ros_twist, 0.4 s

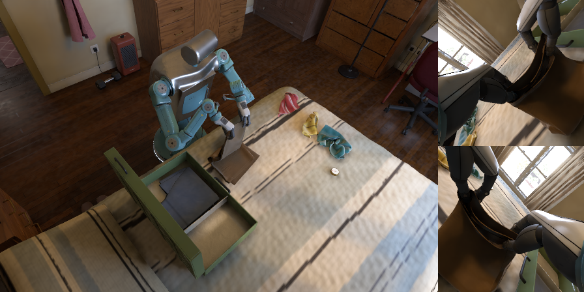R 545 -84 203, 18 4 -98, 96 22 18, 0, tips 16 41 125, 24 55 126, 4 57 125. L 537 51 203, 17 -5 -98, -95 27 -18, 0, tips 15 -48 124, 22 -61 127, 4 -61 124. Base. Camera 1154 -902 1409, -39 48 -79, 71 70 7

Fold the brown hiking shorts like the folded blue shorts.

right_twist: {linear: {x: 0.000, y: 0.000, z: 0.000}, angular: {x: 0.00, y: 0.00, z: 0.00}}
right_gripper: {position: 0.000}
right_thumb: {thumb_x: 0.000, thumb_y: 0.000, thumb_z: 0.000}
right_index: {index_x: 0.000, index_y: 0.000, index_z: 0.000}
right_middle: {middle_x: 0.000, middle_y: 0.000, middle_z: 0.000}
left_twist: {linear: {x: 0.001, y: 0.001, z: -0.001}, angular: {x: -0.01, y: -0.01, z: 0.00}}
left_gripper: {position: 0.000}
left_thumb: {thumb_x: 0.000, thumb_y: 0.000, thumb_z: 0.000}
left_index: {index_x: 0.000, index_y: 0.000, index_z: 0.000}
left_middle: {middle_x: 0.000, middle_y: 0.000, middle_z: 0.000}
cmd_vel: {linear: {x: 0.000, y: 0.000}, angular: {z: 0.000}}
